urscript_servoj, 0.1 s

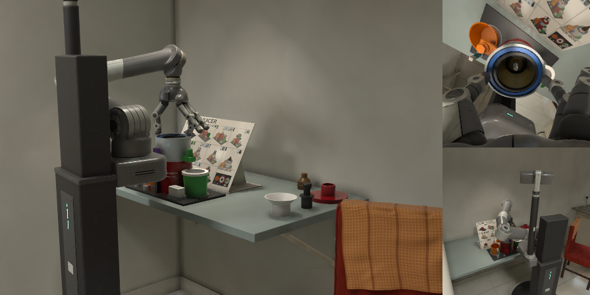R joints -104 76 -116 127 17 127 -21, 352 214 989, -1 0 -100, 60 -80 0, 107, tips 0 -67 176, 30 124 158, 0 64 178, -30 120 161. Torso joints 674. Base. Camera -757 -1759 1317, 55 82 -17, 83 -56 -1
servoj([-1.8221, 1.3196, -2.0273, 2.2163, 0.2959, 2.2109, -0.3645])
rq_move(76)
set_thumb([0.000, -0.067, 0.176])
set_index([0.030, 0.124, 0.158])
set_middle([0.000, 0.064, 0.178])
set_ring([-0.030, 0.120, 0.161])
set_torso([0.674])
set_base([0.000, 0.000, 0.0000])

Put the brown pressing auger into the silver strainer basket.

servoj([-1.8027, 1.2777, -2.0271, 2.2090, 0.2908, 2.1699, -0.4187])
set_index([0.030, 0.125, 0.157])
set_ring([-0.030, 0.125, 0.157])
set_base([0.000, 0.000, 0.0005])
